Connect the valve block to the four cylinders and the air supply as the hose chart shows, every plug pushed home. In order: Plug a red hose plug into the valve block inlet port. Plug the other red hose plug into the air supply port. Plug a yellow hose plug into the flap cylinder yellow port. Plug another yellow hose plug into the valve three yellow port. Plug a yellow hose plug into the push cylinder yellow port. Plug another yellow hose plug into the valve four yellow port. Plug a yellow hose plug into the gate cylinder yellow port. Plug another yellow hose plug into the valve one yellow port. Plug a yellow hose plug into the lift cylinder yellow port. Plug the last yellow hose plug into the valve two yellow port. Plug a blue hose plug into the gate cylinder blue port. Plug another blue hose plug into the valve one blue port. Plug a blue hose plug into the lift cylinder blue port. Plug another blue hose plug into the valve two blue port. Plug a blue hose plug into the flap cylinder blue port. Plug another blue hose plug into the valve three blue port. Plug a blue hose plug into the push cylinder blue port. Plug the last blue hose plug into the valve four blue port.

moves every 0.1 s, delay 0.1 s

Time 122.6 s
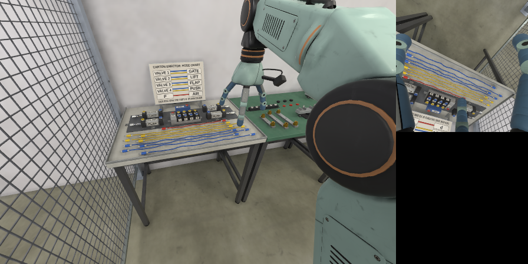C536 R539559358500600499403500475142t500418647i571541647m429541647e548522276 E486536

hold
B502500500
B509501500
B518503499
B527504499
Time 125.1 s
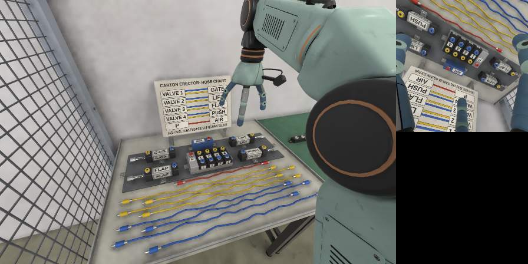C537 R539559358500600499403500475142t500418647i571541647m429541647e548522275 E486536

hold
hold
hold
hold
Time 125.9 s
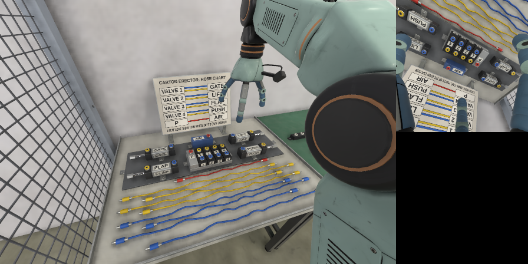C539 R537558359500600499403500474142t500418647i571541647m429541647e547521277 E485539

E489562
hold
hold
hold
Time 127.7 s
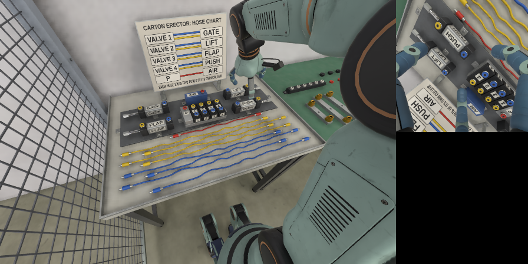C553 R553589372533590527421542455093t500441647i545526647m455526647e546511271 E483553

R527551510509492483500t500508500i490494500m510494500
R527551511508492483500t500508500i490494500m511494500
R525548510507493485500t500509500i489494500m511494500
R522545509506495489500t500512500i489494500m511494500
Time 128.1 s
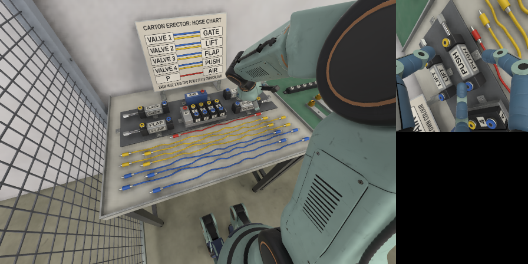C553 R566610377549576542440565453067t500451647i533519647m467519647e545514277 E483553

R518540507505496493500t500512500i489494500m511494500
R514533505503498495500t500512500i489494500m511494500
R509524503t500512500i489493500m511493500
R506516502t500513500i495497500m505497500
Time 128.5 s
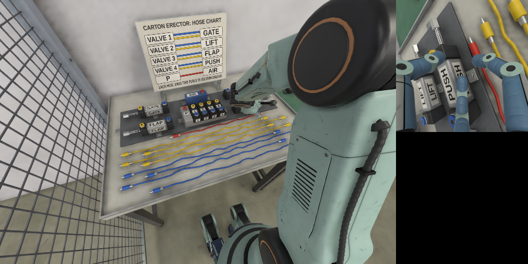C553 R573626380554569548449573454037t500466647i520512647m480512647e545519288 E483553

R503508501t500513499i495497499m505497499
R501503500t500510500i498499499m502499499
Rt500506497i487493494m512493494
Rt500503500i499499500m501499500
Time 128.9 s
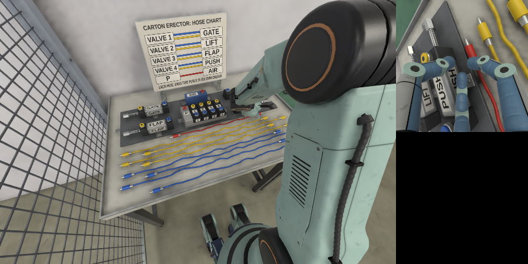C553 R574629380554568549449573454018t500481646i514508646m486508646e545521291 E483553

Rt500507497i492495496m508495496
Rt500501501i504502502m496503502
Rt500504498i495497497m505497497
Rt500510495i487493492m513493492
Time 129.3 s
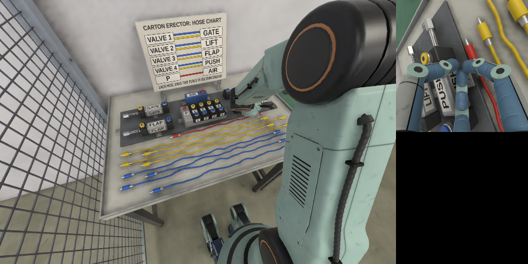C553 R574629380554568549449573454008t500486645i509505644m491505644e545521291 E483553

Rt500501500i499500500m501500500
Rt500495503i507505504m493505504
hold
R501501500t500497502
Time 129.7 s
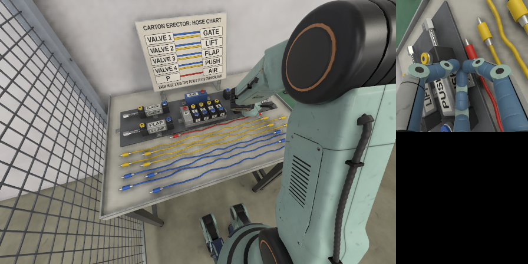C553 R574629380554568549449573454008t500486645i510506645m490506645e545521291 E483553

R503504500500503500500
R504508501500506500500
R503509501500506500500
R503509500500504500500
